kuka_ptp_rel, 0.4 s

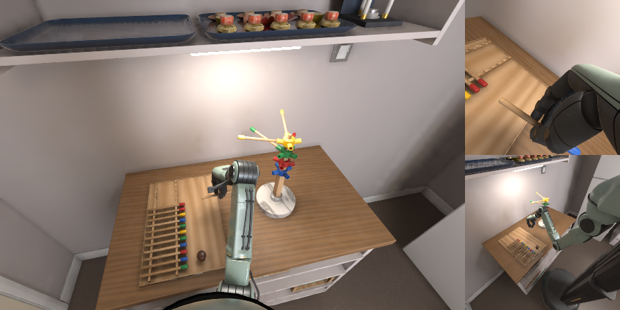R joints 17 18 115 21 -100 -15, 612 -60 149, -2 11 -99, 98 18 0, 5, tips 20 40 148, 30 65 150, 8 64 150, -13 52 67. Torso joints 696. Base. Head -11 43. Camera 112 -16 821, 72 -14 -68, -19 -98 0

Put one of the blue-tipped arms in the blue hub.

PTP_REL {A1 16.40, A2 -1.60, A3 6.49, A4 13.23, A5 -3.30, A6 -10.73}
GRIP(0.0)
